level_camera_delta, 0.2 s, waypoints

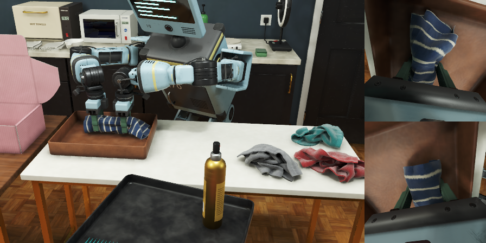R -338 640 1321, 1 100 1, 11 -1 99, 58. L -222 640 1305, 0 100 1, -10 1 -99, 53. Base. Camera 1477, 0 43 90, 100 -1 0

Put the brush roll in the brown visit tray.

R499508519500504500498 L498509519500500500498 B500500500
